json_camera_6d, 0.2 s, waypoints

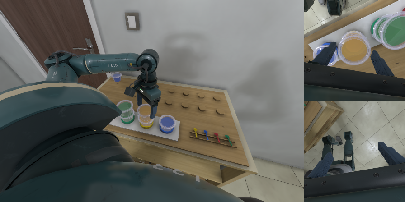R 366 157 20, 0 73 68, 71 48 -52, 110. L -26 35 470, -8 77 64, -61 -54 58, 85. Base. Head 45 43. Camera 466, 0 -73 -68
{"right": {"position": [0.366, 0.157, 0.020], "rotation": [0.708, -0.483, 0.516, 0.707, 0.483, -0.517], "gripper": 0.110}, "left": {"position": [-0.026, 0.035, 0.470], "rotation": [-0.786, 0.349, -0.510, -0.613, -0.541, 0.575], "gripper": 0.085}, "base": [0.000, 0.000, 0.000], "head": [0.786, 0.752]}

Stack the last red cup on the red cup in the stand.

{"right": {"position": [0.366, 0.157, 0.020], "rotation": [0.708, -0.483, 0.516, 0.707, 0.483, -0.517], "gripper": 0.110}, "left": {"position": [-0.026, 0.030, 0.465], "rotation": [-0.786, 0.347, -0.511, -0.613, -0.542, 0.575], "gripper": 0.092}, "base": [0.000, 0.000, 0.000], "head": [0.785, 0.751]}
